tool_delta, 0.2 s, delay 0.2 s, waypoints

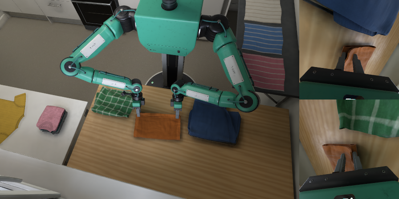R -181 1158 460, -3 86 -51, 6 51 86, 22. L 69 1160 439, -4 85 -52, -7 -52 -85, 22. Base. Camera 1984, -9 90 43, 100 9 0

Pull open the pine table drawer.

R502516468500500500500 L498485467500500500500 B500500500
